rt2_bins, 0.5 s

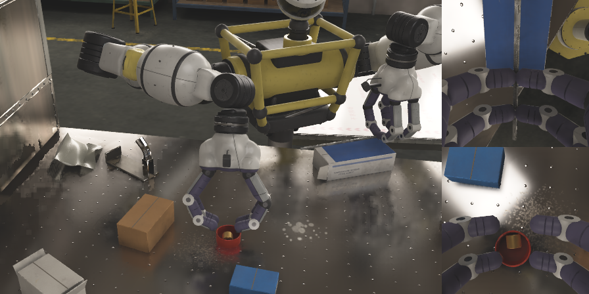R 781 -581 1107, 38 -20 -90, -46 -89 0, 40, tips 29 -33 211, 29 32 210, -29 33 211, -29 -33 211. L 596 28 1150, 0 0 -100, -100 8 0, 0, tips 29 12 211, 29 -12 211, -29 -12 211, -29 13 211. Camera 1726 -995 1938, -80 33 -50, 38 92 1

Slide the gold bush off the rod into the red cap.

0 113 135 200 128 128 128 205 128 128 128 128 128 128 128 128 128 128 128 128 128 128 111 127 129 125 255 128 128 128 128 128 128 128 128 128 128 128 128
